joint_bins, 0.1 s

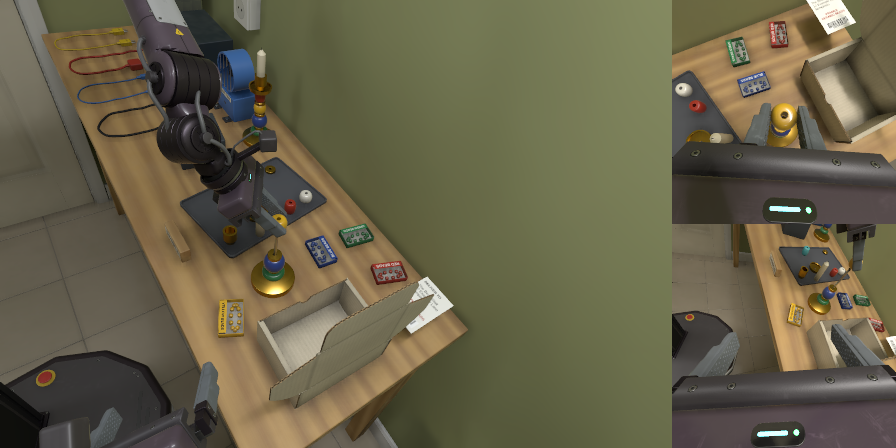R joints -14 46 3 105 -76 10 162, 354 -192 211, 10 82 -57, 91 16 38, 110. L joints 71 39 -107 104 -29 -49 -57, 527 87 183, 62 -10 -78, -16 -99 0, 30. Torso joints 931. Base. Camera 434 -367 713, 27 61 -74, 96 -22 17

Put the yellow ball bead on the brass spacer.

128 128 128 128 128 128 128 255 126 126 125 125 134 128 125 60 128 128 128 128
